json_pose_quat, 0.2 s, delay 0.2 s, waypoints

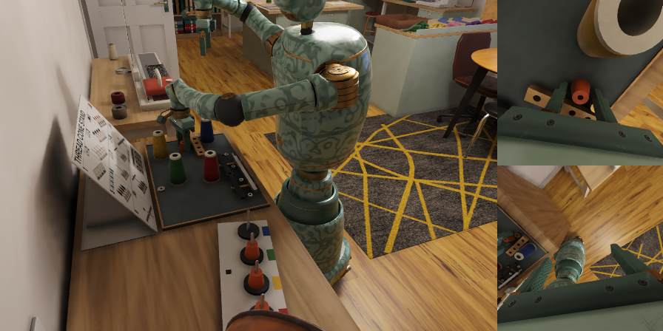R 360 -385 295, 0 0 -100, -34 -94 0, 110. L 512 -65 29, 1 0 -100, 35 -94 0, 47. Base. Camera 581 1083 666, -23 -81 -54, -96 26 1
{"right": {"position": [0.360, -0.385, 0.295], "rotation": [0.001, 0.985, -0.175, -0.001], "gripper": 0.110}, "left": {"position": [0.512, -0.065, 0.029], "rotation": [0.000, -0.984, -0.177, -0.003], "gripper": 0.047}, "base": [0.000, 0.000, 0.000]}

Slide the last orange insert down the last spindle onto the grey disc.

{"right": {"position": [0.360, -0.384, 0.295]}, "left": {"rotation": [0.001, -0.984, -0.181, -0.001], "gripper": 0.007}}
